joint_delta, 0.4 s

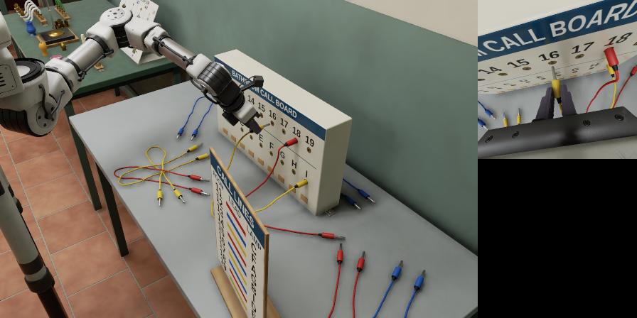R joints -34 104 94 115 -68 -77 -85, 769 -182 212, 54 -1 -84, -2 -100 -1, 14. Torso joints 687. Base. Camera 152 -1014 885, 44 66 -60, 82 -57 -2

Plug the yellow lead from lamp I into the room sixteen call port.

R503494502482517513513487 B500500500
